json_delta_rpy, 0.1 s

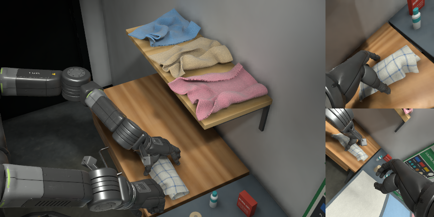R 384 -395 968, 0 0 -100, 98 18 0, 20, tips 15 29 124, 24 64 125, 6 65 125, -10 40 66, -21 39 60. L 538 -179 806, -1 0 -100, -100 0 1, 96, tips 15 12 123, 24 -104 125, 6 -107 125, -10 -40 66, -21 -39 59. Base. Camera 207 -861 1771, 32 66 -68, 89 -45 -1

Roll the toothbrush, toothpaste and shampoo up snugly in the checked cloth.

{"left": {"position": {"x": 0.2, "y": 0.2, "z": -0.4}}}
